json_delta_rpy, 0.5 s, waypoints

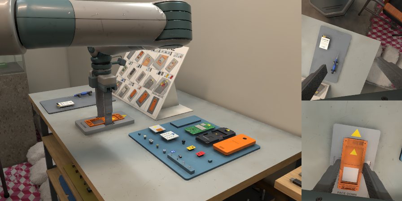R 505 -226 26, 0 0 -100, -45 -89 0, 56. L 612 168 258, 0 0 -100, 0 100 0, 128. Base. Camera -183 -811 402, 82 47 -33, 50 -87 0

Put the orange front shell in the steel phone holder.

{"right": {"position": {"x": 1.0, "y": -0.3, "z": 9.0}, "rotation": {"roll": -0.2, "pitch": 0.2, "yaw": -0.1}, "grip": 0.39}, "left": {"position": {"x": -0.2, "y": -0.7, "z": 0.3}, "rotation": {"roll": 0.0, "pitch": -0.1, "yaw": 0.0}}, "base": {"forward": 0.0, "left": -0.1, "turn_left": 0.0}}
